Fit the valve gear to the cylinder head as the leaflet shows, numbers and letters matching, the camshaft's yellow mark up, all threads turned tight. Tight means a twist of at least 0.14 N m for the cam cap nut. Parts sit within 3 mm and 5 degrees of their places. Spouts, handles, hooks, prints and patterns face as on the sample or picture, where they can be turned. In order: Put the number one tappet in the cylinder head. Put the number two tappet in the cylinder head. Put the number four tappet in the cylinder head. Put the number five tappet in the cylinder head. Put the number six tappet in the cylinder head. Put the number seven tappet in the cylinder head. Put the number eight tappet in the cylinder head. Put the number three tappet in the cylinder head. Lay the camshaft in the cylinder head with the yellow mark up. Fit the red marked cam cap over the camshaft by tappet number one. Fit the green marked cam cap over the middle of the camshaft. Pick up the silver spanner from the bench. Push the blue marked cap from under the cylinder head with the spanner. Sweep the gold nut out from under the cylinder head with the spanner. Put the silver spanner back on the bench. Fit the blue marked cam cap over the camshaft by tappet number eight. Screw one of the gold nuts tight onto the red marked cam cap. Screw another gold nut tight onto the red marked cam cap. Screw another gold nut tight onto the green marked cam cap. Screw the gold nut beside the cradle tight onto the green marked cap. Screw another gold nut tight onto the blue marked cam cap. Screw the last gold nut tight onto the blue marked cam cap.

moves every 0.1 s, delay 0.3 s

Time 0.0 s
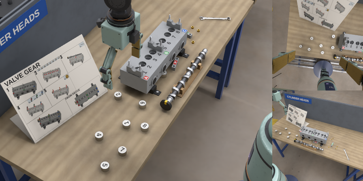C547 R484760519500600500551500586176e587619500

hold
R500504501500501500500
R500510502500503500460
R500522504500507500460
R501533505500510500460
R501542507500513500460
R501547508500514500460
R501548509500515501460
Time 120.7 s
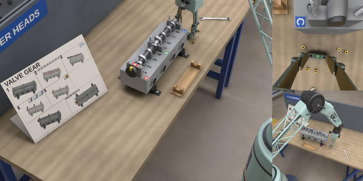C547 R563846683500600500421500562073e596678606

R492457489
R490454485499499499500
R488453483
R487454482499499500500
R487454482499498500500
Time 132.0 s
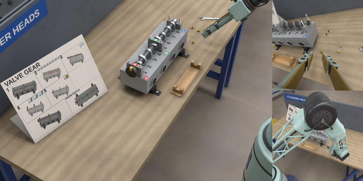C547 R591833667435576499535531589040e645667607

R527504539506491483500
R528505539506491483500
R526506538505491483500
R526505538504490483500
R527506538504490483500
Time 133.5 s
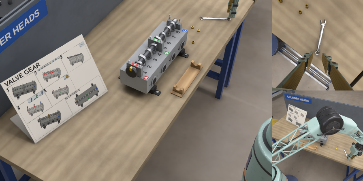C547 R628842718499600500500500600040e636688623

R500502500
R500508499500502500500
R499513498500504500500
R499515499500504500500
R499511500
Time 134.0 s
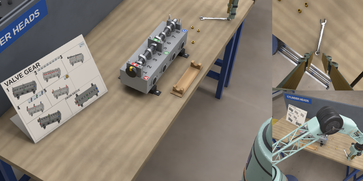C547 R628843718500600500501500600040e635688623

R500506500
hold
hold
R500500500500500500460
hold
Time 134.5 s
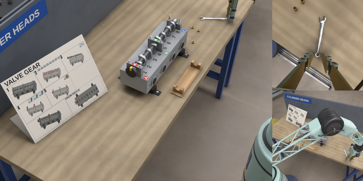C547 R628849718500600500505500600040e635691625

R500501500
hold
hold
hold
hold
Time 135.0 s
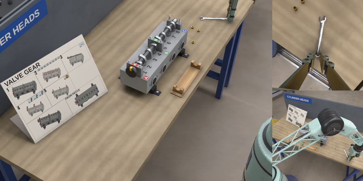C547 R628849718500600500505500600018e635691625

hold
R499495498
R498489495
R494480486
R490475476500501500500
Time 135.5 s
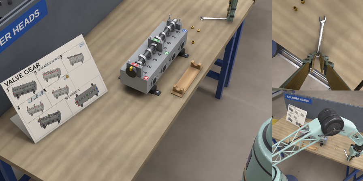C547 R628849717500600500505500600017e635691625

R485474464
R481475457499502500500
R480476454498502500500
R481476453497502500500
R481476453497502501500
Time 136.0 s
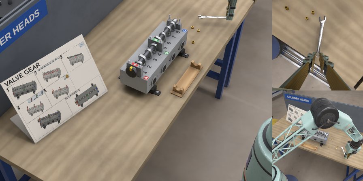C547 R622838705500600502506498600017e633679616

R480476454497502501500
R480476453497502501500
R480477453497502500500
R480478454498502500500
R480480454498503500500
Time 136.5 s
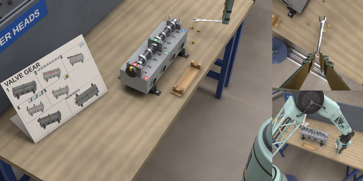C547 R610824677500600502511498599017e626656593

R480486451497503501500
R479492450497502501500
R479497450497502501500
R478498449497502501500
R478499449498502501500
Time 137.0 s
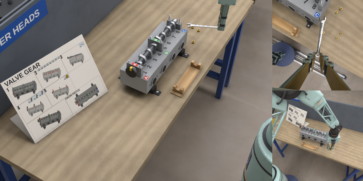C547 R601815653500600502515498599017e622645576

R478500449498502501500
R478500449498502501500
R478500449497502501500
R478500449497502501500
R479501451498503501500
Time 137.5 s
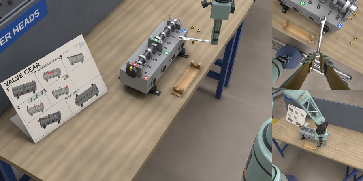C547 R587814623501600502520498598017e616635557

R482506457
R486513466497501501500
R491524480497501501500
R496533492
R498538499
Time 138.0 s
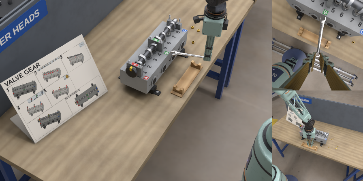C547 R577817599501600502523498597017e610632545

R499538500
R500536500
R500533500
R500525500
R500516500
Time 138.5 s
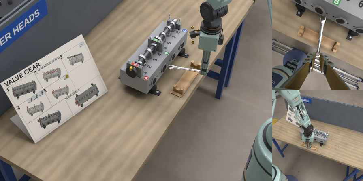C547 R576837596501600499524500597017e599642561

R500507500
hold
hold
hold
R494500499500503501500
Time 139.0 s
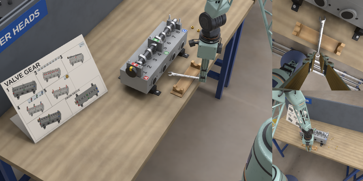C547 R576845596500600500524500597017e595647568

R486500498500506501500
R478500496500509500500
R473500495500511500500
R471500494500512501500
R471500495500512502500
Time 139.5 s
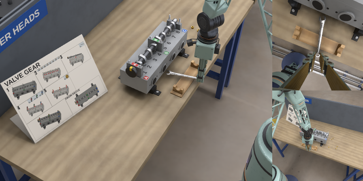C547 R571845596500600500532500595017e591648566

R476499496499510502500
R483499497499507501500
R491501498499504500500
R497502500499502499500
R500502501498500498500
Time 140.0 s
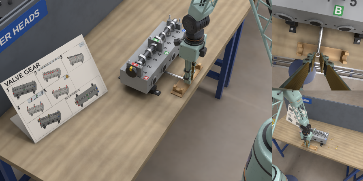C547 R557845593501600500550500587017e583649563

R499501501498500497500
R496501502
R494501504500500499500
R491500507
R488500508
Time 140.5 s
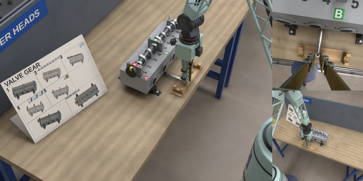C547 R556846594505600497551500586017e580651564

R487500509
R487500510
R488500509
R487499509
R487500509501500501500
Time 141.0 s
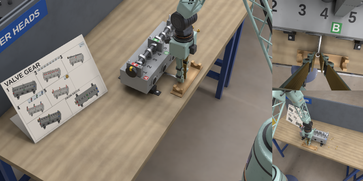C547 R550846598506600497551500586017e578653565

R487500509
R489500507
R492500505
hold
R499500501
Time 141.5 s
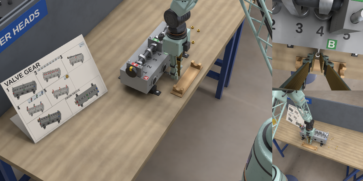C547 R543846603505600497551500586017e575656566

R500499500
hold
hold
R503500498
R506500496
R507498496501500502500
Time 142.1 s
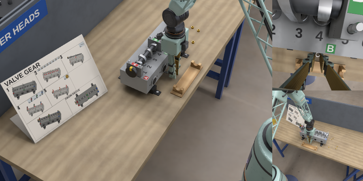C547 R542846603505600497551500586017e574656567

R507497498502500503500
R509497505502502503500
R511498514501504503500
R512499521500504501500
R511500524500504500500
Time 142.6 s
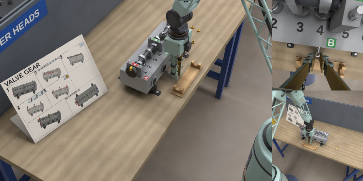C547 R545845602502600499551500586017e577654565

R508500526501505500500
R506500526501505500500
R504500522501504500500
R502500517501503499500
R501500510501501498500
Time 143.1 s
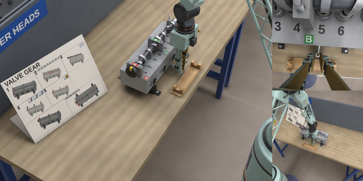C547 R551845614500600499559501581017e584655573

R500502503499500497500
R499503500499500497500
R499502500499499497500
R500501500499496499500
R501500500499493500500
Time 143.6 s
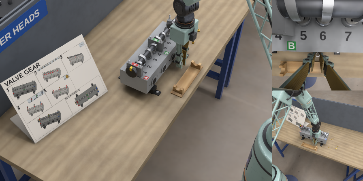C547 R552845620502600498561500579017e583657576

R502499499500489501500
R501500499501486500500
R502500499501484500500
R502500499500484500500
R502499499500484500500
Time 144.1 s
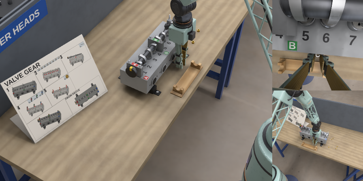C547 R552846620505600497550500587017e582658576

R501500499500484500500
R502500498500484500500
R502500499500484500500
R502499499500484500500
R502500499500484500500
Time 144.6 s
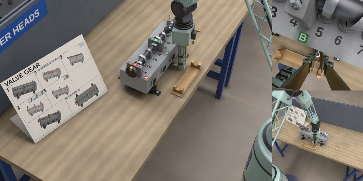C547 R553846620506600499521500598017e582658575

R502500498500484500500
R502500498500484500500
R502500497500485500500
R503500496500486500500
R504499494500487500500
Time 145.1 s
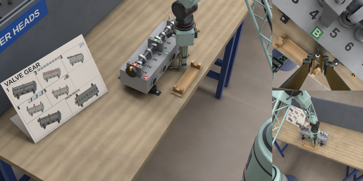C547 R554846619506600500490500599017e582657574

R505499493500488500500
R506499492500489500500
R505500493500489500500
R505500492499489500500
R505500492499489500500
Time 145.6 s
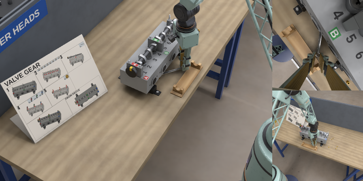C547 R556846616506600502465500594017e583655572

R505500494500491500500
R503500496500494500500
R502500498499497500500
hold
R500500500
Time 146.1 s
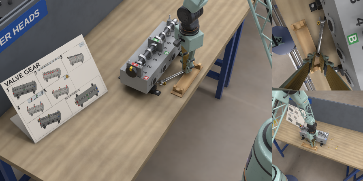C547 R559846612505600504448500585017e584654571

hold
R500499500500499501500
R501498501500498502500
R502495502499497503500
R502487503497496503500
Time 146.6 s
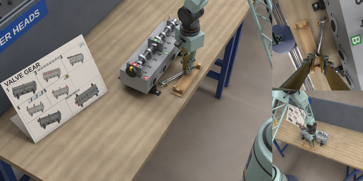C547 R559846612505600503446501584017e584654571

R502477503497495503500
R501469502
R500464500499499501500
R500462500
R500462501
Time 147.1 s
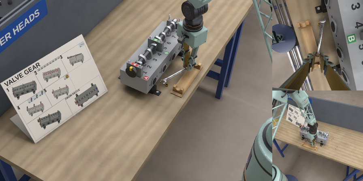C547 R560838613500600500440500580017e592648567

R500462501
R500461500
R500462500
R500462500
R500462500
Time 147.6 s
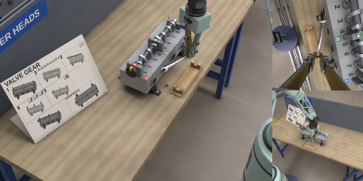C547 R560817613500600500440500580017e601637553

R500462500
R500462501
R501464503
R507470510499502500500
R512479520500504500500
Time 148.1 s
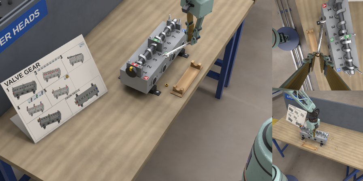C547 R560796613500600500440500580017e610630541

R520490532500507500500
R526498542500508500500
R530502547500508499500
R531501547501509499500
R530501547502509499500
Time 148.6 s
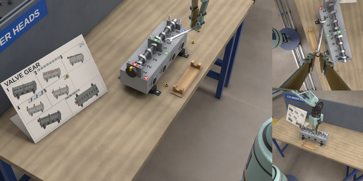C547 R567784623499600500446500584017e616630543

R531502547502509499500
R530502547502509499500
R530502547502509498500
R530503547502509498500
R529506546502509499500
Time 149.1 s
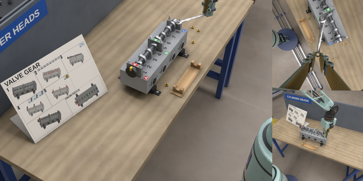C547 R583785649499600498461501592017e620636560

R529511545502508499500
R528518544502508499500
R527523543502508499500
R527525542502508499500
R527526542503508499500
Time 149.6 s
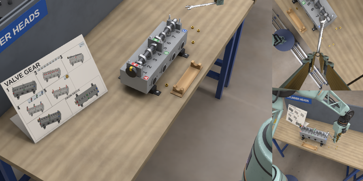C547 R600788674499600498476502597017e625646578

R527526543503508499500
R526525542502508500500
R526526542502508500500
R526527541503508499500
R524527539503507499500
